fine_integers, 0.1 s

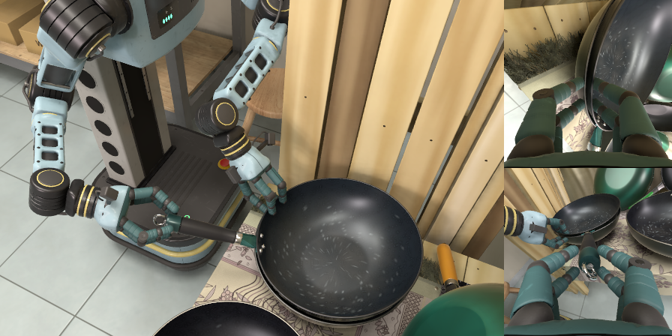R 299 -369 151, 88 35 -32, 27 -92 -28, 25, tips 18 -20 131, 19 21 131, -19 21 131, -19 -21 131. L 449 -206 99, 64 -12 -76, 72 -24 65, 4, tips 18 9 130, 19 -12 130, -19 -11 130, -19 10 131. Camera 659 -741 860, -29 60 -75, 90 44 0
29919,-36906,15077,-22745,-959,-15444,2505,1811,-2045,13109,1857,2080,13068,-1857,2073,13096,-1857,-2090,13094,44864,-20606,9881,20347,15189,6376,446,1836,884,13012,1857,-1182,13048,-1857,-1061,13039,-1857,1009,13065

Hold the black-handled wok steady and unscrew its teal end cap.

29942,-36862,14995,-20283,5446,-12094,2545,1795,-2120,13094,1857,2088,13063,-1857,2110,13064,-1857,-2096,13100,44831,-20622,10049,20309,15136,6433,0,1855,-318,12383,1857,778,12133,-1857,846,12130,-1857,-1287,11762
